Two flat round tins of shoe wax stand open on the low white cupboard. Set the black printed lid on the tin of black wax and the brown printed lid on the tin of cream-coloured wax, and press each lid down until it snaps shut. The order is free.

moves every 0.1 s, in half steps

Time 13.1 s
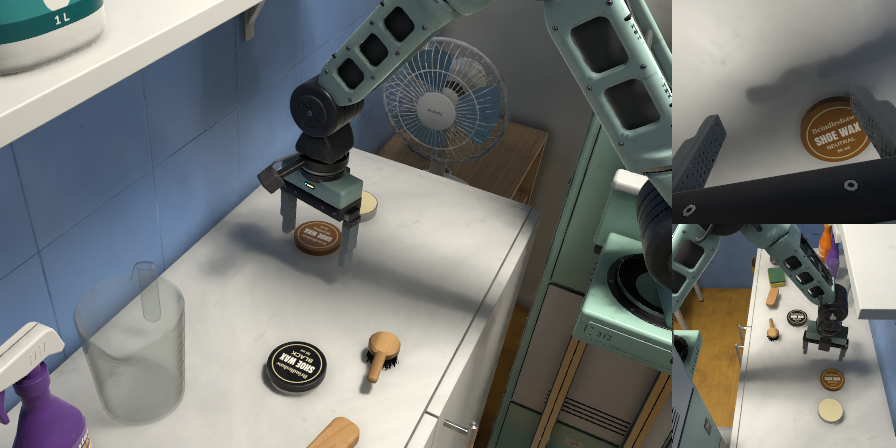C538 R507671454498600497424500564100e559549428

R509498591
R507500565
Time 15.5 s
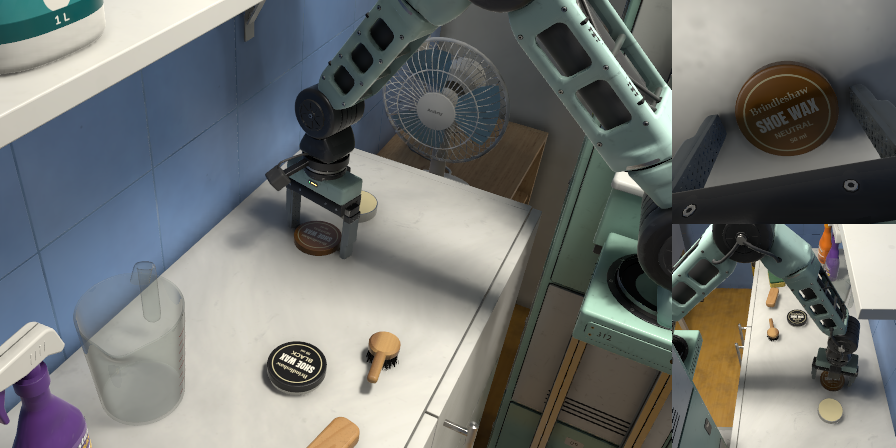C538 R508682468498600497424500564100e553557438

hold
R502500499
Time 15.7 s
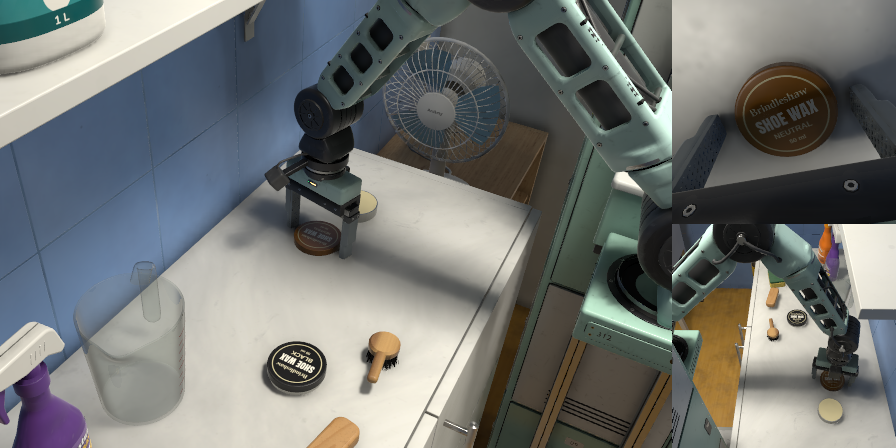C538 R508682468498600497423500564100e553557438

hold
hold
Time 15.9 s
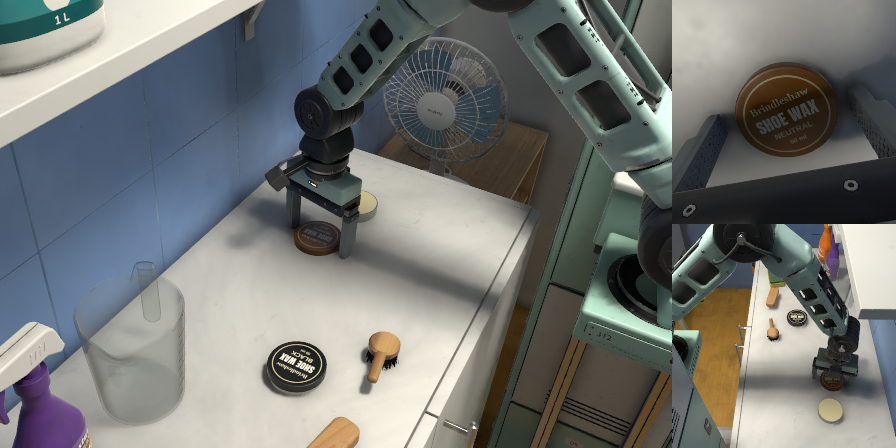C538 R508682468498600497423500564083e553557438

hold
R503498501
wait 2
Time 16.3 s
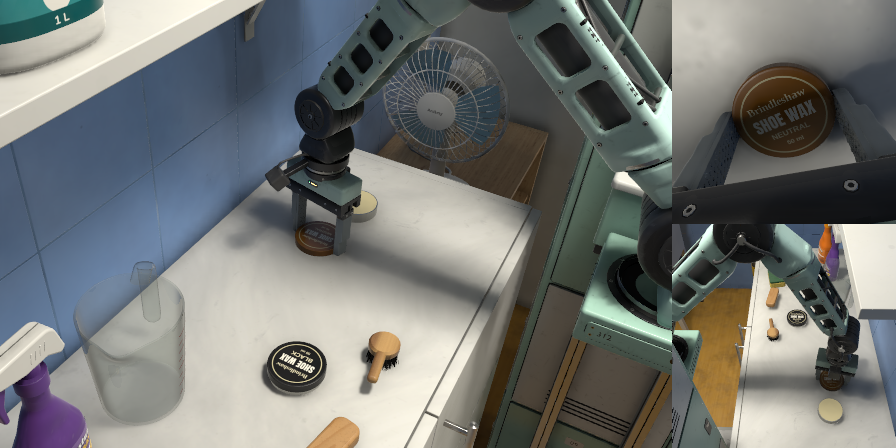C538 R508682468498600497423500564075e553557438

hold
R500480500499500503500
R503460501495500504500
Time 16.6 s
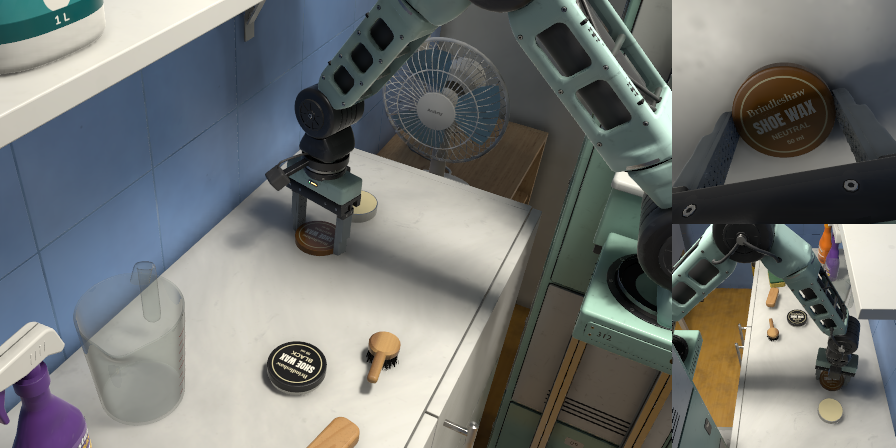C538 R508681468498600497423500564075e554557438

R512448516494500505500
R525452532492500506500
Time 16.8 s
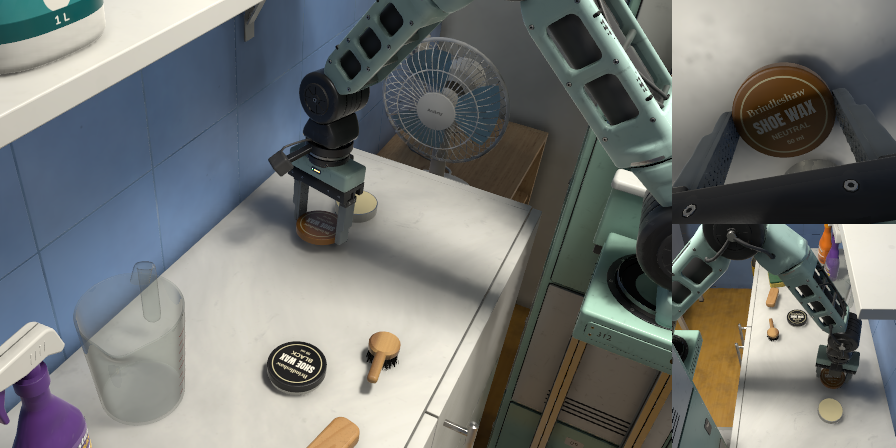C538 R509676469496600495423500564075e558553439

R538470550490500507500
R547490564491500509500
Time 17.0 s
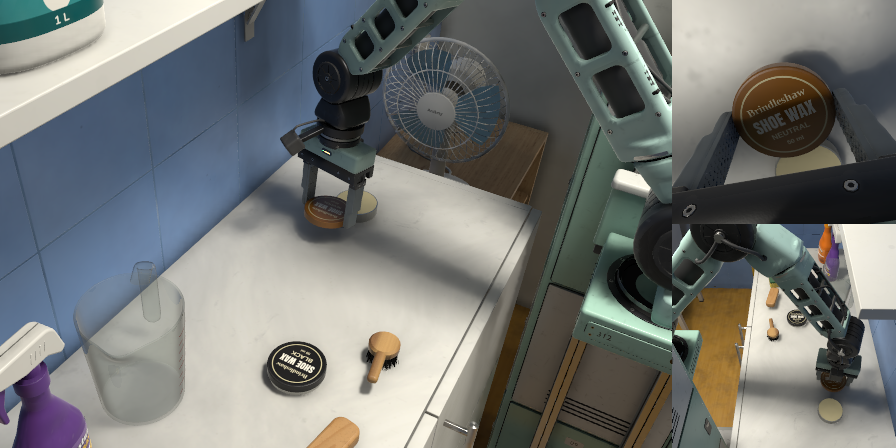C538 R512672474493599492423500564075e562551443

R551500568491500509500e527502551
R550502565490500507500e518506540
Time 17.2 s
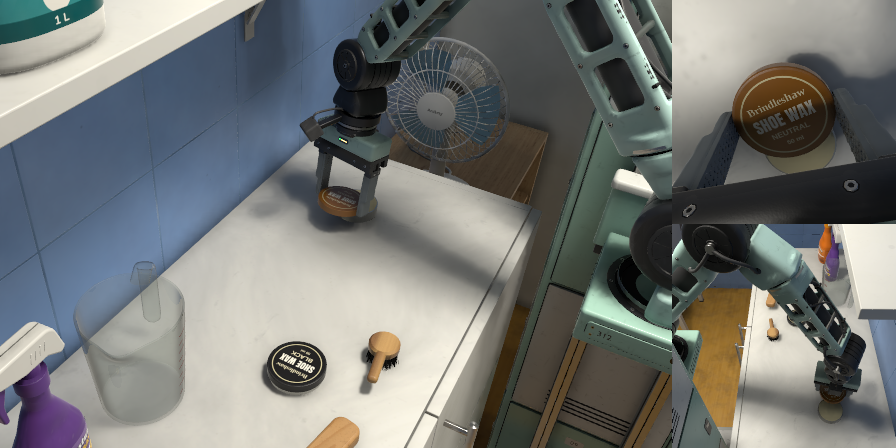C538 R517672482490599488424500564075e566552449

R540502554492500506500e509508527
R528500540495500504500e503508516
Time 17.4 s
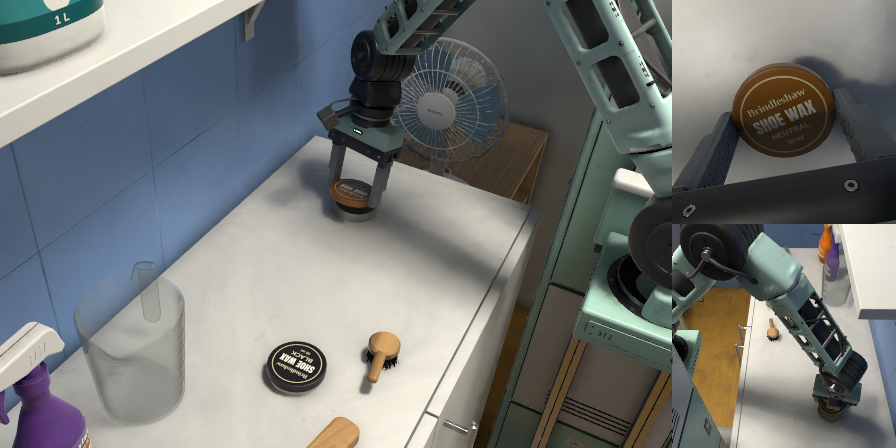C538 R522673488488598485423500564075e567553452

R517498521e501504506
Re499502503
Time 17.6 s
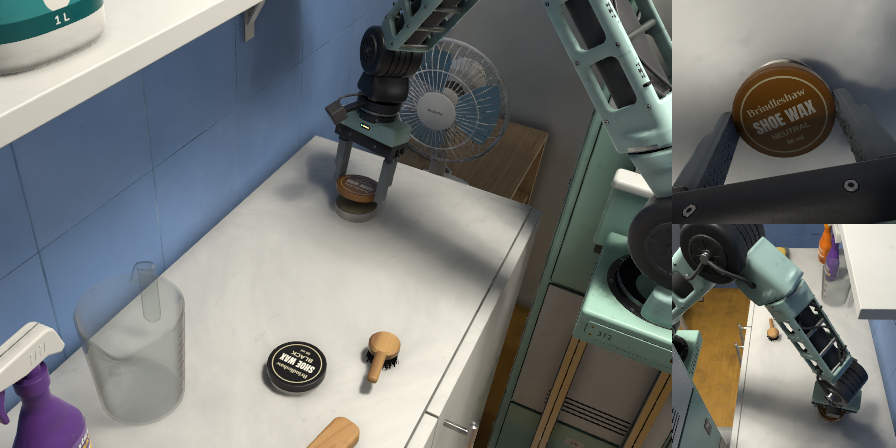C538 R524673490487598484423500564075e567553453

hold
hold
R500510500e488508499
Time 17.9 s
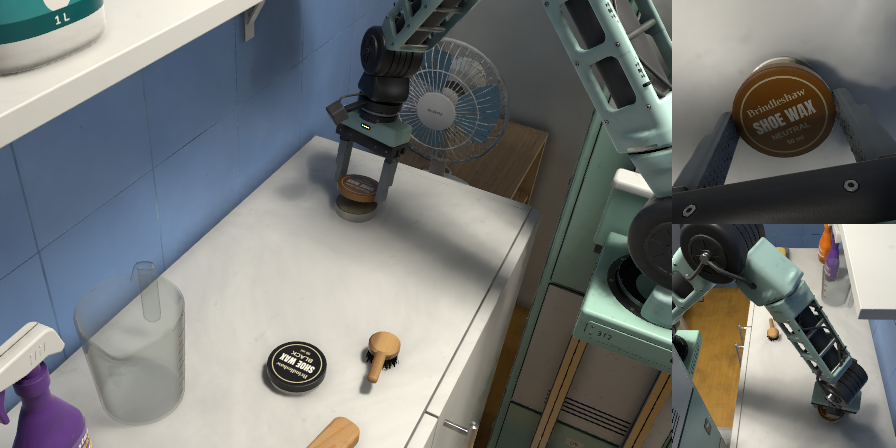C538 R524673490487598484423500564075e567553453

R500522500498500501500e478516500
R502522499e480516501
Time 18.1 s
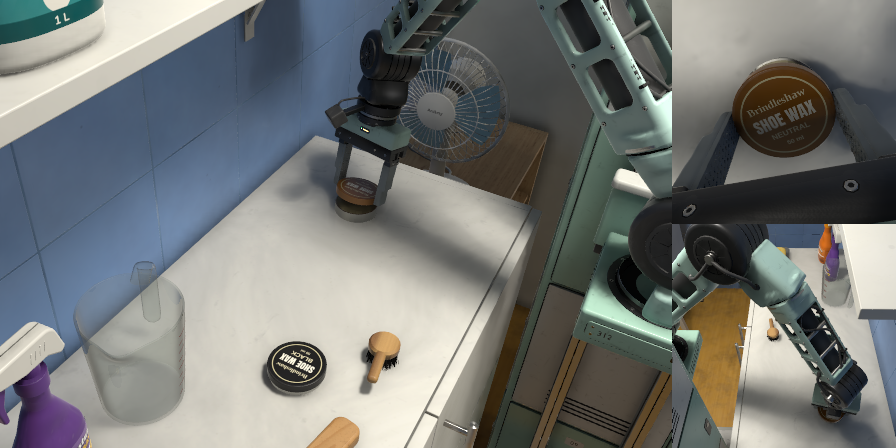C538 R523674490487598484423500564075e565555453

R503514501
R501506497
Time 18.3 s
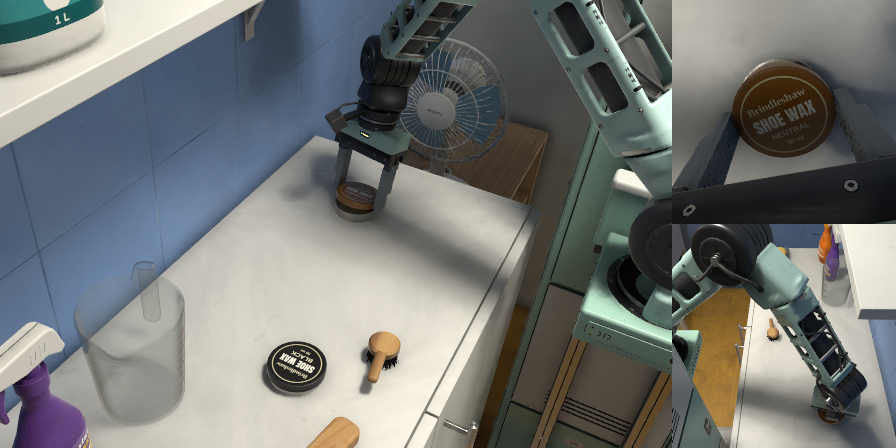C538 R523677490487598484424500564075e564556453

R498502496
R497500495
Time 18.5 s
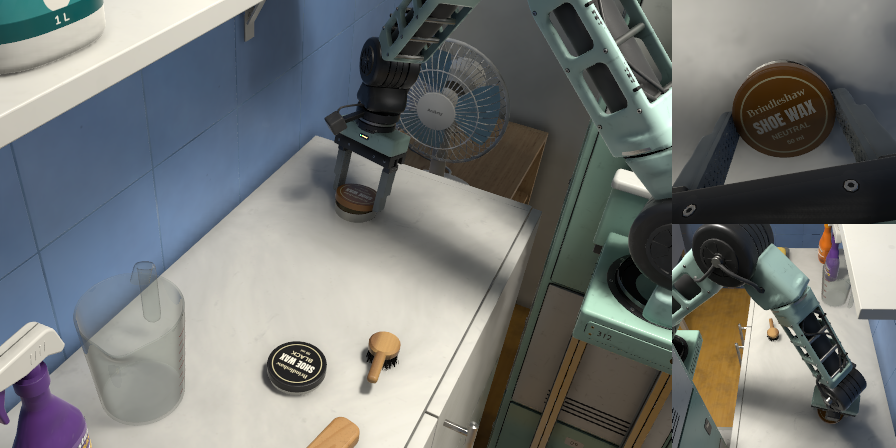C538 R523677490487598484424500564075e564556453

R497500495
R499502494504500498500
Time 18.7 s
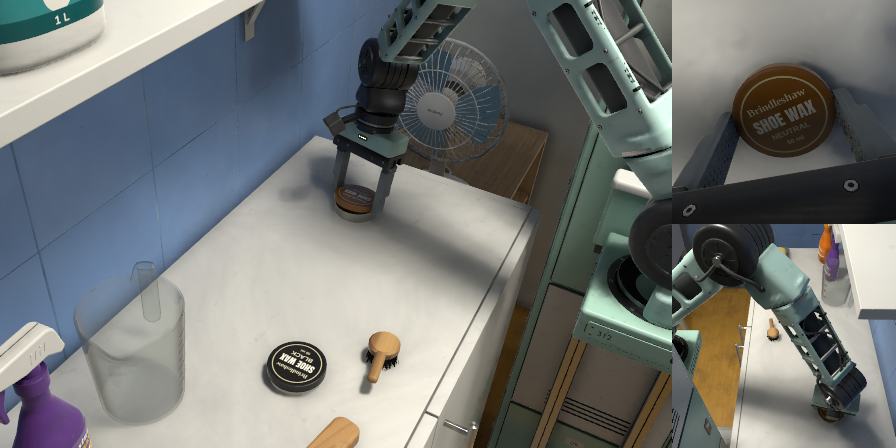C538 R523677490487598484423500564075e563556453

R501502497506500495500
R500502500511500490500
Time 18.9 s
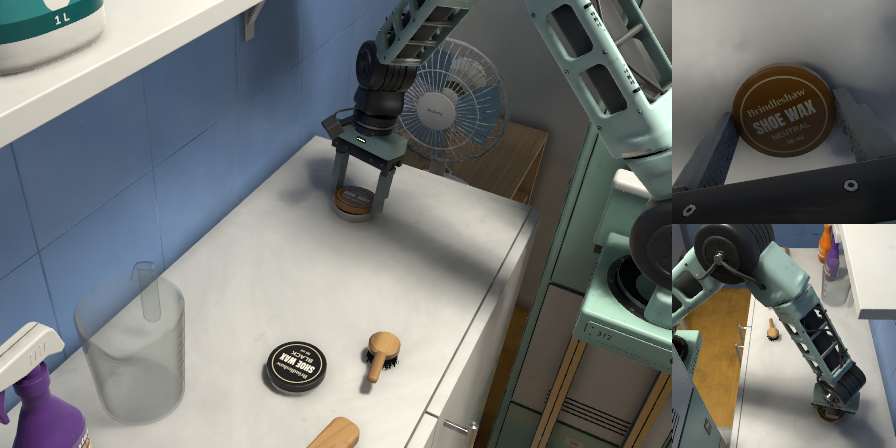C538 R523678489488598486424500564075e562556452

R499500498514500488500
R501502497516500488500
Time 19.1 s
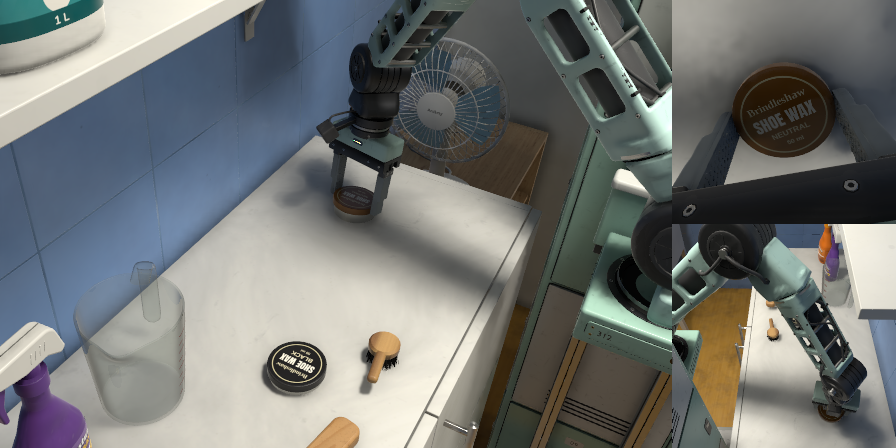C538 R522678489493599491424500564075e560556448

R502502499513500489500
R502504499508500494500
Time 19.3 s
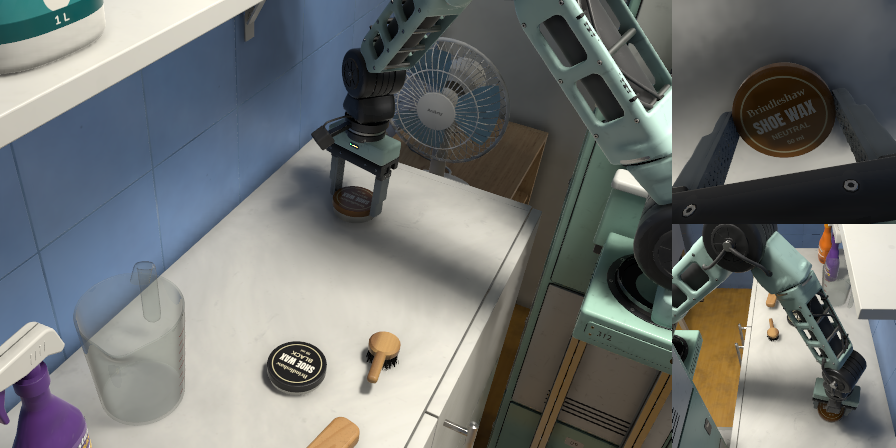C538 R522679489497600496424500564075e557556445

R503504501
hold
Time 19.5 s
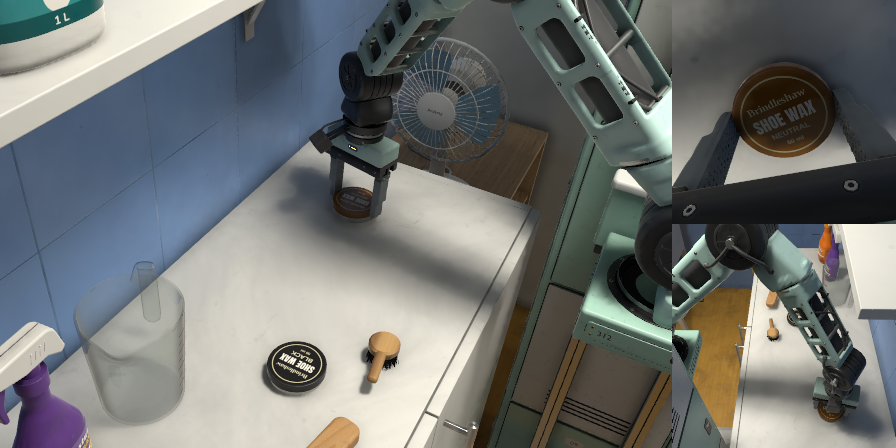C538 R522679489498600497424500564075e556557444

R502500499
hold
hold
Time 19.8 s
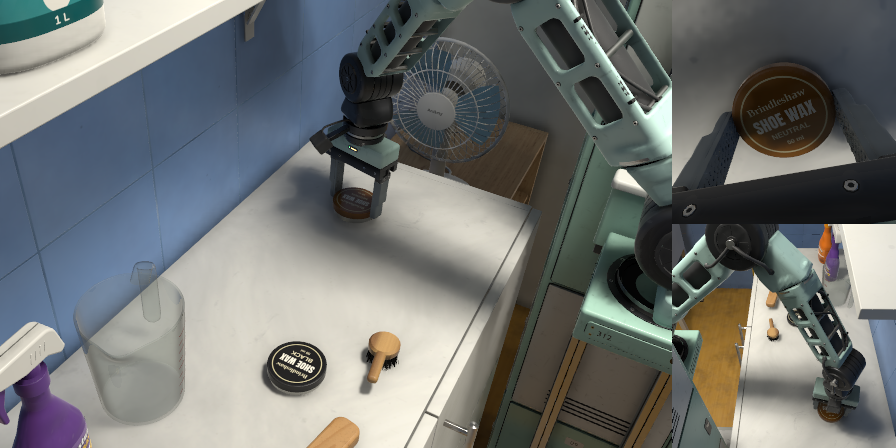C538 R522679489498600497423500564075e556557444

R502498499500500500511
hold
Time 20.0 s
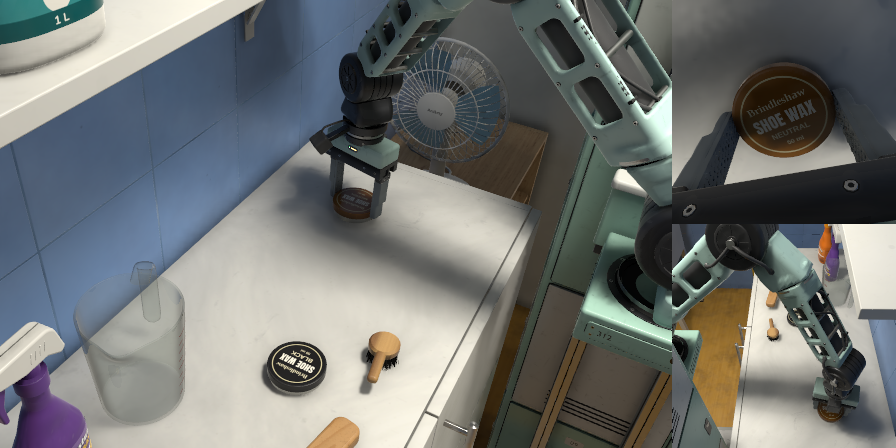C538 R522679489498600497424500564075e556557444

hold
hold
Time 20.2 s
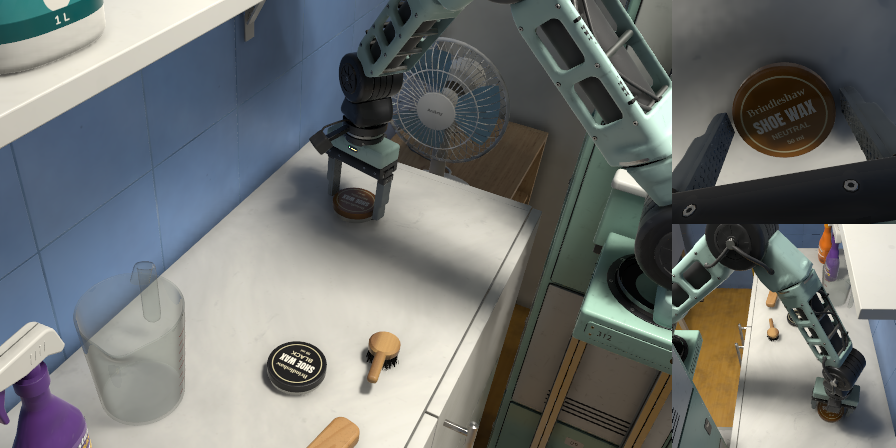C538 R522679489498600497424500564086e556557444

hold
R502494499
R502488499
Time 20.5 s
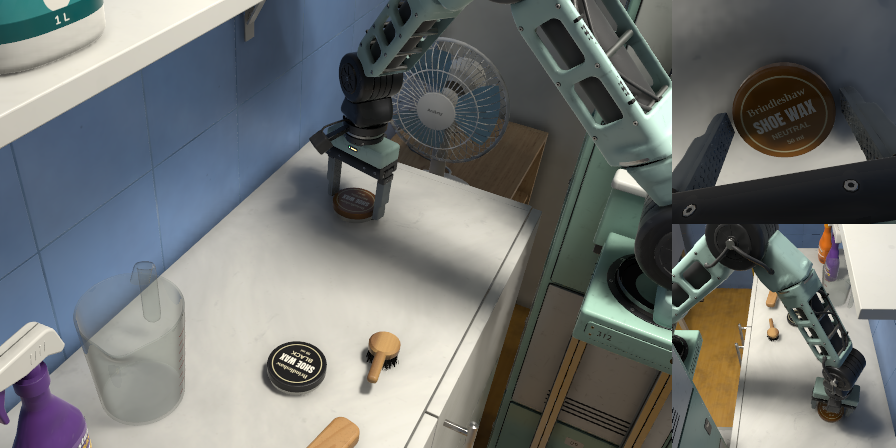C538 R522679489498600497424500564086e557557444

R502486499
R501486497
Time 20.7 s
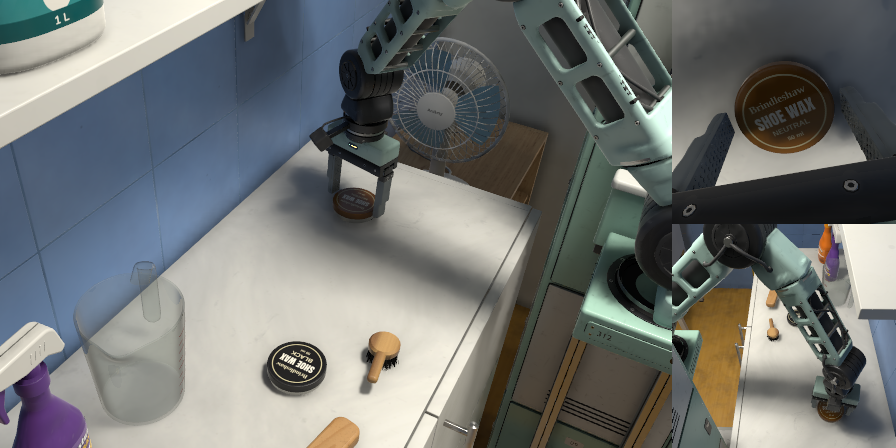C538 R522678489498600497423500564086e557556443

R501488497
R501488497500500500460
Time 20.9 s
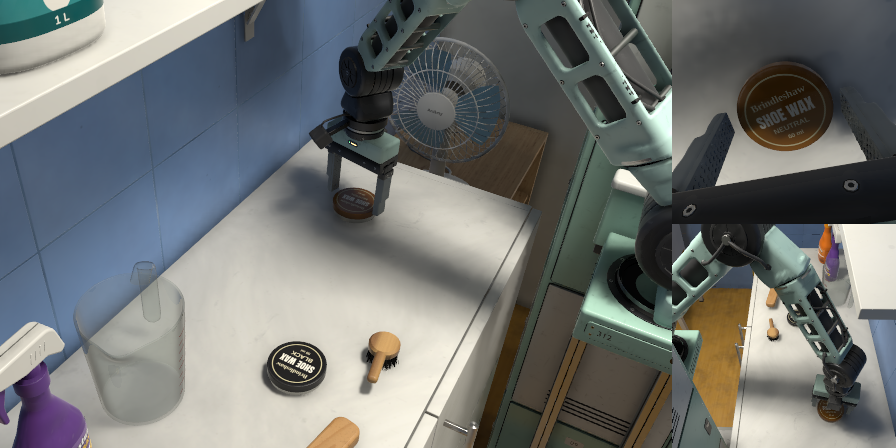C538 R522677489498600497423500564086e558555443

R501492497500500500460
R502494499500500500460
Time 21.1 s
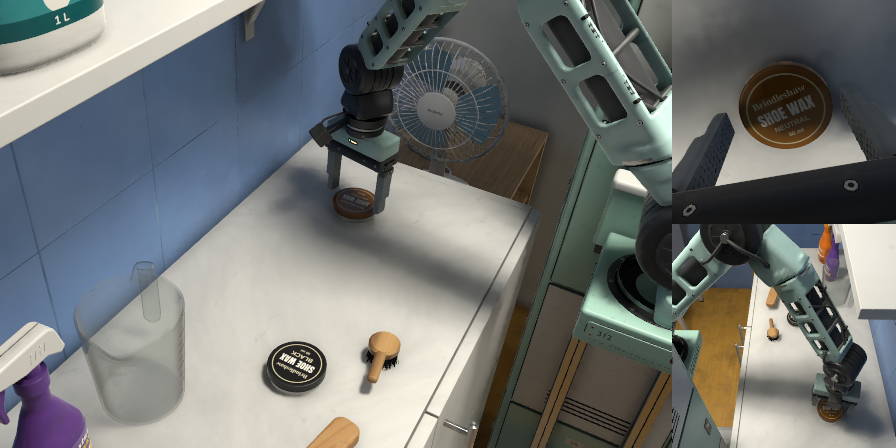C538 R522676488498600497423500564086e558555442

R502498499
R502502499500500500481
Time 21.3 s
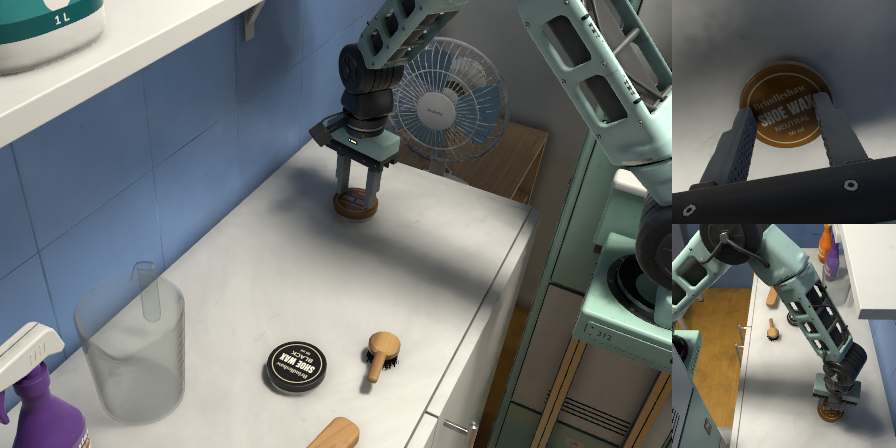C538 R522676488498600497423500564046e558555442

R502506499
R503508501
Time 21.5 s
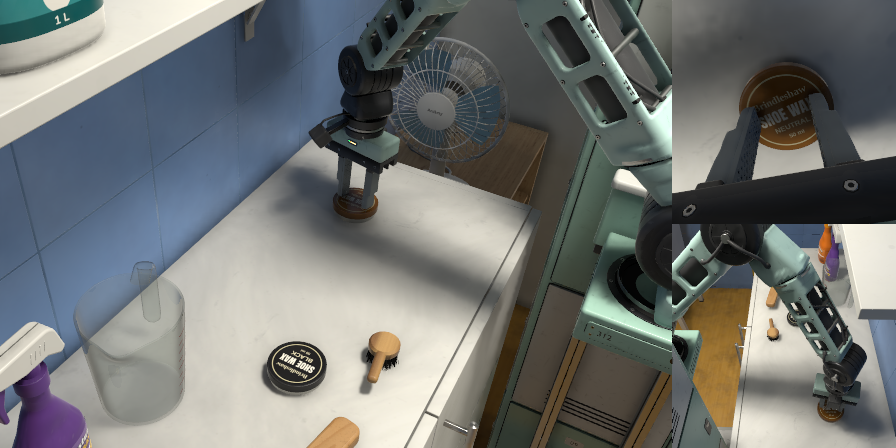C538 R522676488498600497423500564041e557555442

R502508499
R504510498
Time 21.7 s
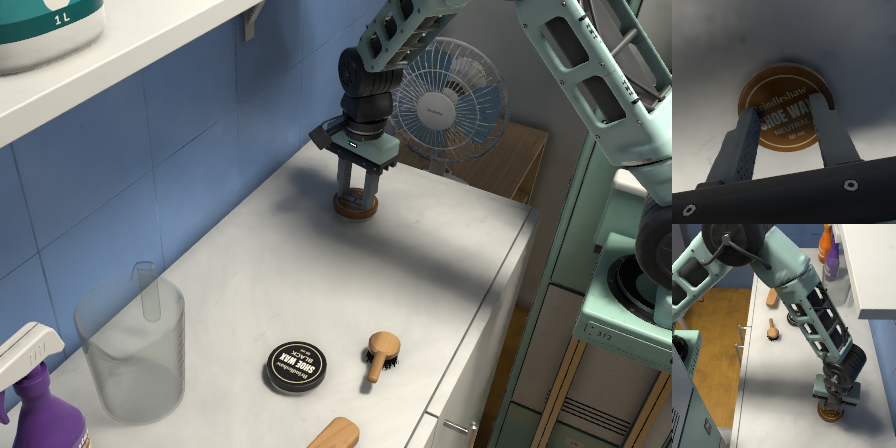C538 R522677488498600497423500564041e557555443

R504514498
R505518496
